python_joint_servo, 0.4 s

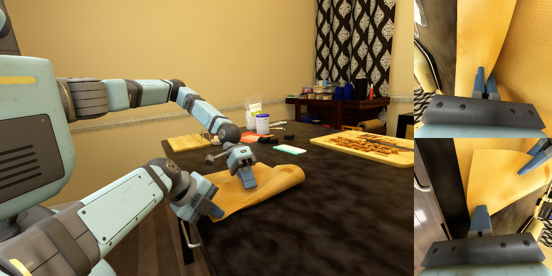R joints 73 -10 -99 91 -142 58 -32, 431 296 16, 37 57 -73, 40 62 68, 0. L joints 88 90 -113 120 95 -27 64, 470 442 17, 48 -47 -74, -52 52 -68, 2. Torso joints 301. Camera 645 -96 310, -47 85 -24, 88 46 -10
right.servo_j([1.268, -0.171, -1.721, 1.592, -2.484, 1.005, -0.565])
right.gripper.move(0.000)
left.servo_j([1.529, 1.575, -1.979, 2.090, 1.658, -0.474, 1.113])
left.gripper.move(0.002)
torso.move(0.301)

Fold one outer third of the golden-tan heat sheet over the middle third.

right.servo_j([1.266, -0.174, -1.727, 1.580, -2.474, 1.007, -0.571])
left.servo_j([1.579, 1.683, -1.993, 2.118, 1.744, -0.545, 0.990])
left.gripper.move(0.016)
torso.move(0.299)
